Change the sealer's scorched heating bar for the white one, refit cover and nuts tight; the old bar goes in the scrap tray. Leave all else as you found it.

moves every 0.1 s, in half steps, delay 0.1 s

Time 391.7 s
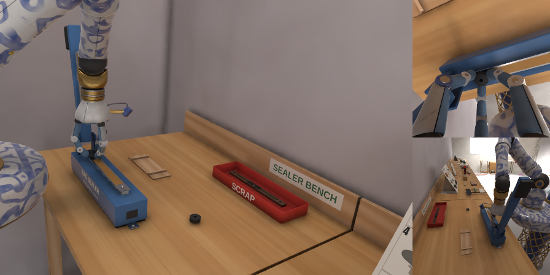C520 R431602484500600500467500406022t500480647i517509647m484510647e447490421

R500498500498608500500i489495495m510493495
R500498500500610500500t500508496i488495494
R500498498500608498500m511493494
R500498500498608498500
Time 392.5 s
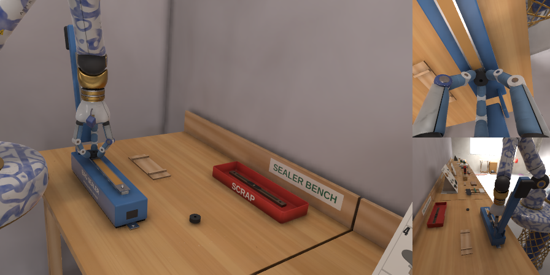C520 R431602484500600500408500539022t500480646i516509646m484510647e431478431

R500498498498608500500
R500498498498608500500
R500498498498608498500
R500498498500608498500
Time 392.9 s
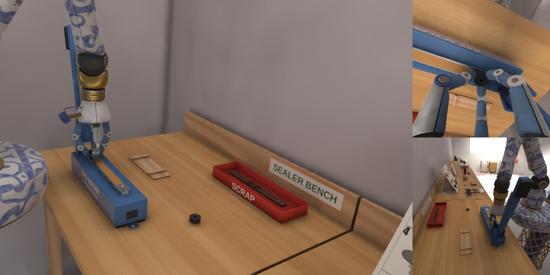C520 R431602484500600500466500594022t500481646i516509646m484510647e424475435

R500498498500608500500
R500498498500608500500
R498498498498608500500e480494513
R498498498498602500500
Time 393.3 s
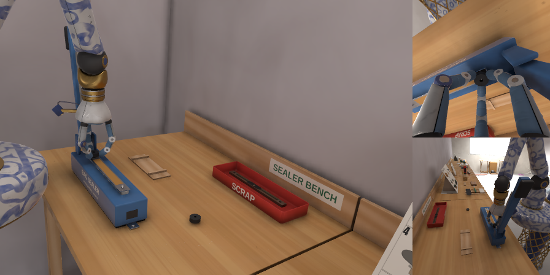C520 R431602484500600500545499589022t500481646i516509647m484510646e417473439

R500498498500564500500
hold
R498498498500502500500
hold
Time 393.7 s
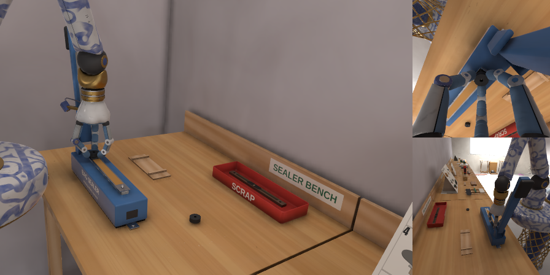C520 R431602484500600500576500565022t500481646i516509647m484510646e415472441

Rt500505498i491496496m508494496
Rt500502500i497499499m503498499
R500498500498488500500t500499500i501500500m499500500
R500498500498450500500t500499500i501500500m499500500
R498496500500410502500t500498500i501501500m499501500
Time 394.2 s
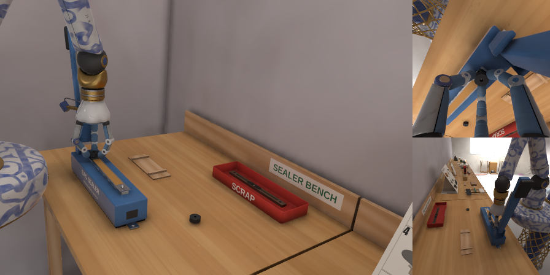C520 R431602484500600500570500571024t500480646i518510647m482511647e415472441

R498496498500392502500t500497500i502501500m499502500
R500498498500390500500i503501500m498502500
R500498500502390500500t500499499
R500498500500390502500i501500500
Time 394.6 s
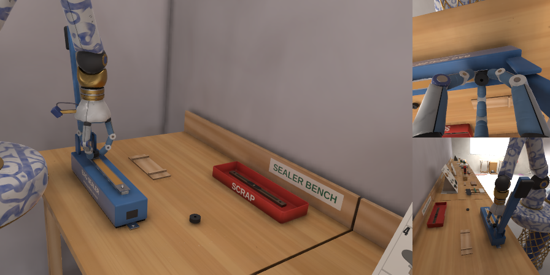C520 R431602484500600500498500600030t500477646i520511647m481512647e419473438

R500500500500390502500i502501500m498500500
R500500502500390500500t500499501e537516477
R500500500500390500500t500498501i501501499
R502500500502392500500
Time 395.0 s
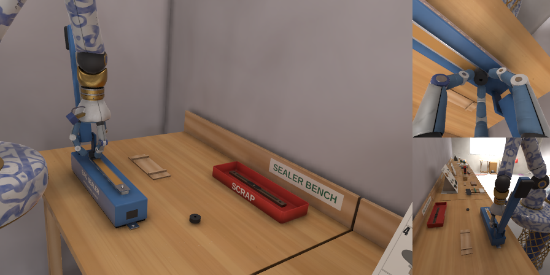C520 R431602484500600500425500566032t500477646i522512647m479513647e426476433

R500500500502392502500
R500500498500390500500
R500500500500390500500
R500500500500390500500
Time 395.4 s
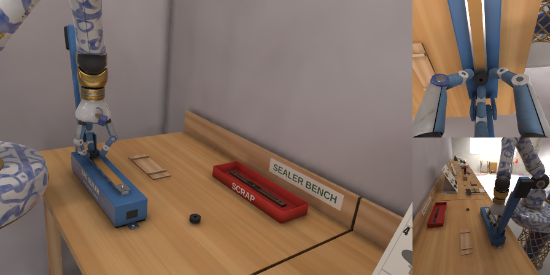C520 R431602484500600500401500489033t500475646i522512646m479513647e434480428

R500498500500390500500
R500500500500390500500
R500502500500390502500
R500502500500390502500e541540476
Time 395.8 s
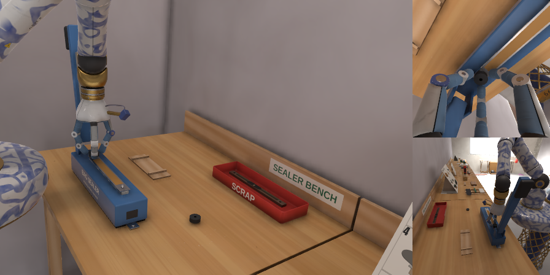C520 R431602484500600500433500426033t500475646i522512646m479513647e442486424

R500502500502390500500
R500502500502398500500
R500502500500436500500
R500500500
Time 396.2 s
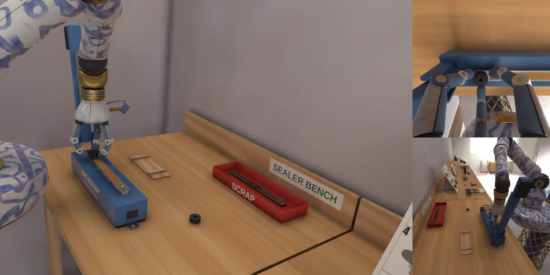C520 R431602484500600500514500401033t500475646i522512646m479513647e449494419

R498500500500498500500
hold
hold
hold
R502498502500502500500t500504500i496498500m505497499
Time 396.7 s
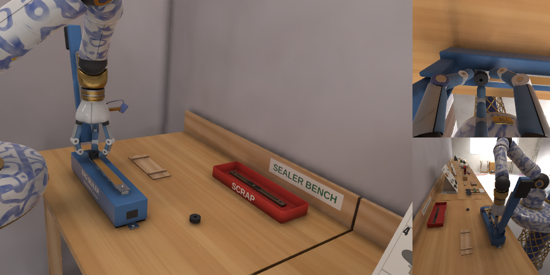C520 R431602484500600500517500401033t500475646i522512646m479513647e450494419

R502500502500504500500
R500500500500504500500t500504500
R500500500500506500500t500504500i496498500m500499500
R500500500500508500500t500504500i496498500m499500500
